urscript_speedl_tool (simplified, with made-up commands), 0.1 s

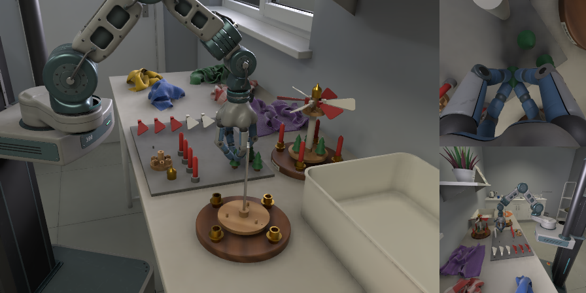R 57 503 948, 0 100 0, 36 0 -93, 11, tips 0 -16 157, 17 0 157, 0 14 157, -13 0 157. Base. Camera 563, 1 45 89, 100 -3 0

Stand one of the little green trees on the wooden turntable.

speedl(in_tool([-0.004, 0.154, -0.116, 0.17, -0.11, 0.00]), a=5)
rq_move(255)
set_thumb([0.000, 0.000, 0.000])
set_index([-0.014, 0.000, -0.009])
set_middle([0.000, 0.000, 0.000])
set_ring([0.000, 0.000, 0.000])
set_base([0.000, 0.000, 0.00])
